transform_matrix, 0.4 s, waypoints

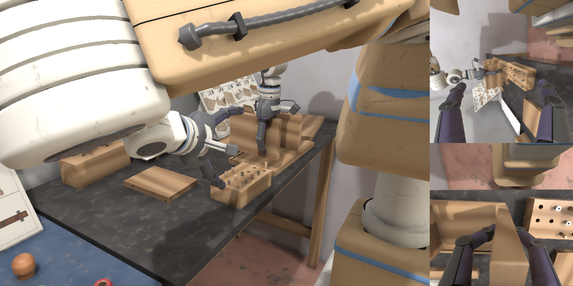R 364 -175 79, -1 0 -100, 4 100 0, 8, tips 0 -12 145, 0 14 146. L 301 131 193, -1 -91 -42, 0 42 -91, 126, tips 0 75 146, 0 -73 147. Base. Camera -10 644 430, 52 -77 -36, -83 -56 0
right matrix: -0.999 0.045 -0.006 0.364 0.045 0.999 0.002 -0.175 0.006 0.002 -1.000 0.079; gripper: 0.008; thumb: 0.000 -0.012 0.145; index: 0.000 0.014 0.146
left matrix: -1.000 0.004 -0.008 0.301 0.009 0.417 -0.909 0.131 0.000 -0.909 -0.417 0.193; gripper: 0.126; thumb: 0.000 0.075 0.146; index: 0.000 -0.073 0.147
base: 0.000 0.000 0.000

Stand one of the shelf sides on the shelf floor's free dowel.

right matrix: -0.999 0.042 -0.008 0.365 0.042 0.999 0.008 -0.174 0.008 0.008 -1.000 0.067; gripper: 0.000; thumb: 0.000 0.024 0.119; index: 0.000 -0.037 0.103
left matrix: -1.000 0.004 -0.008 0.302 0.009 0.417 -0.909 0.132 0.000 -0.909 -0.417 0.193
base: 0.000 0.000 0.001
